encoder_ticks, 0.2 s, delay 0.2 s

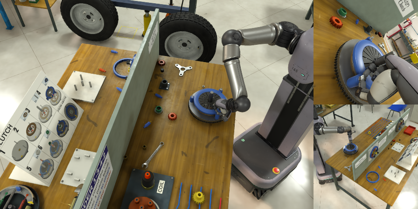R joints 100 25 54 98 84 96 -16, 457 -145 76, 0 -5 -100, -6 -100 5, 3, tips 13 26 90, 16 47 91, 5 36 54, -8 34 49. Torso joints 798. Base. Camera 1230 388 1244, -37 -51 -78, -80 60 0
3187,2338,2663,3164,3004,3140,1871,3,13,26,90,16,47,91,5,36,54,-8,34,49,798,0,0,2048

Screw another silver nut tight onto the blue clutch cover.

3099,2316,2738,2855,3347,3213,2237,0,16,34,87,17,42,88,5,37,53,-8,35,48,799,0,0,2048
